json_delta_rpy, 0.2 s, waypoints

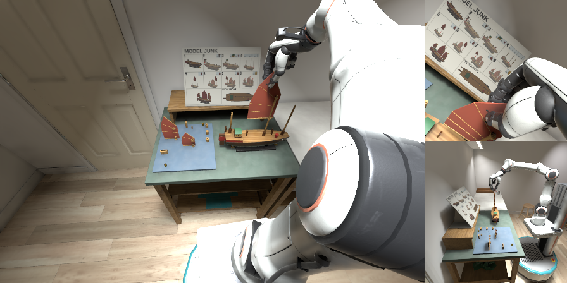R 567 -164 364, 10 1 -100, 100 1 10, 0, tips 23 57 176, 34 75 177, 12 73 178, -14 61 80, -30 55 76. Base. Head -8 47. Camera 20 145 648, 67 -9 -73, -14 -99 0

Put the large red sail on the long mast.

{"arm": {"position": {"x": -0.4, "y": 0.2, "z": -17.5}, "rotation": {"roll": -0.5, "pitch": 0.0, "yaw": -0.8}, "thumb": {"thumb_x": 2.2, "thumb_y": 29.5, "thumb_z": -12.8}, "index": {"index_x": -3.5, "index_y": -11.9, "index_z": -5.7}, "middle": {"middle_x": -4.9, "middle_y": -14.7, "middle_z": -7.8}, "ring": {"ring_x": -0.3, "ring_y": 0.4, "ring_z": -1.0}, "little": {"little_x": 1.2, "little_y": 0.0, "little_z": 0.7}}, "base": {"forward": 0.0, "left": -0.2, "turn_left": 0.0}, "head": {"pan": 0.0, "tilt": -0.7}}
